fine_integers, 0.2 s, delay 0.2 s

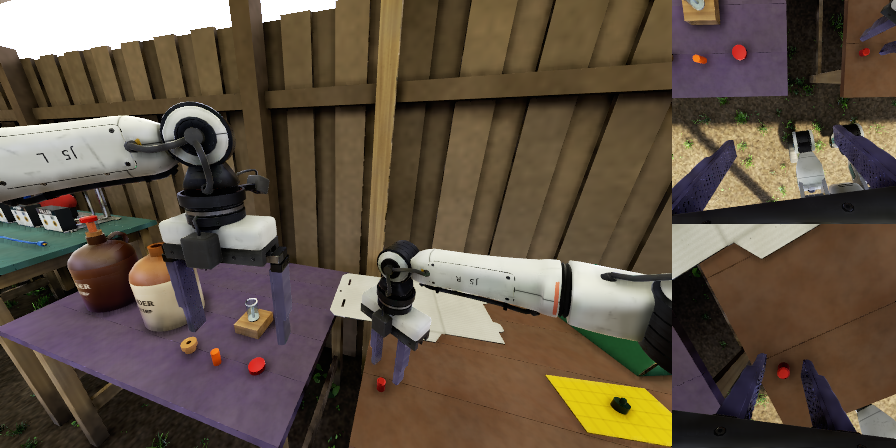R 525 -34 48, 0 1 -100, -65 -76 -1, 46. L 392 200 248, 0 0 -100, 0 -100 0, 128. Base. Head 10 20. Camera 162 16 501, 93 16 -34, 17 -99 0
52496,-3375,4756,-29424,10802,-32,4642,39232,20008,24830,31401,21,-4,12800,0,0,0,1696,3478

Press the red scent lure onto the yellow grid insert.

52002,-3065,4750,-29431,10793,19,4642,39234,20023,24828,31403,21,2,12800,-6,1,-4,1696,3478
